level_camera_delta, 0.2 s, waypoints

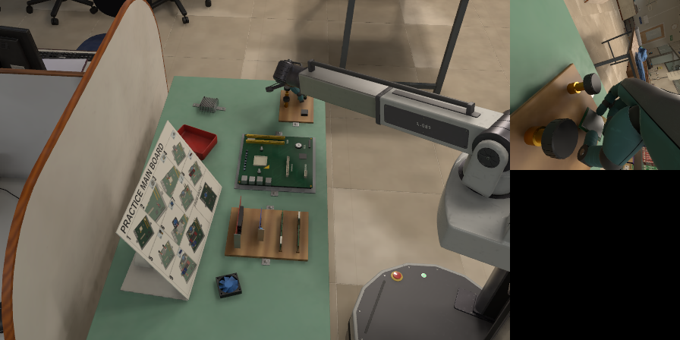R 184 1210 1609, 45 89 -1, 6 -2 100, 12, tips 18 26 103, 17 69 105, 7 37 87, -9 32 78, -18 32 70. Base. Camera 1228, 0 71 71, 100 0 0

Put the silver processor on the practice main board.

R493484502499501501501t499499501i500499500m500500501r500500499l500500500 B500500500
